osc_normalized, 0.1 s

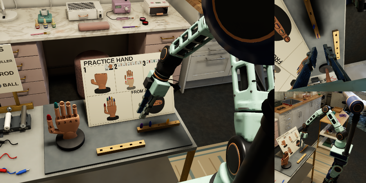R 523 103 133, 0 34 -94, -100 0 0, 24. Base. Camera -247 390 901, 74 -25 -63, -28 -96 5

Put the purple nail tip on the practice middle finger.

[0.002, -0.017, -0.051, 0.000, 0.000, 0.000, 0.65, 0.000, 0.000, 0.000]
